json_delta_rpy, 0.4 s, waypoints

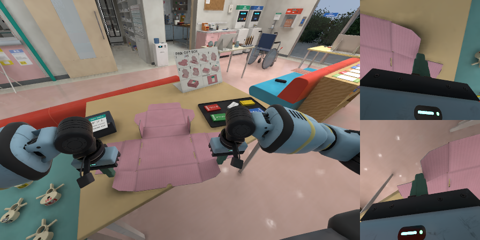R 439 -210 817, 1 4 -100, 4 100 4, 0. L 455 199 821, 0 -4 -100, 4 100 -4, 0. Base. Head -9 41. Camera 218 -14 1251, 74 -12 -66, -16 -99 0

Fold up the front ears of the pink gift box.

{"right": {"position": {"x": -0.7, "y": -16.1, "z": -14.0}, "rotation": {"roll": 3.5, "pitch": -0.6, "yaw": 0.0}}, "left": {"position": {"x": 0.7, "y": 16.1, "z": -18.0}, "rotation": {"roll": -4.0, "pitch": 0.3, "yaw": 0.0}}, "base": {"forward": 0.1, "left": -0.2, "turn_left": 0.0}}
